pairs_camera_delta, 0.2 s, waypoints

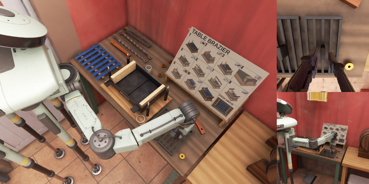R 205 212 995, 0 54 84, 68 61 -39, 26. Base. Camera 1022, 0 -54 -84

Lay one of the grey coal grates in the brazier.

position x=-1 y=+17 z=+26 rotation rx=+0.2 ry=+0.0 rz=-0.3 | base forward=+0 left=+0 turn_left=+0.0
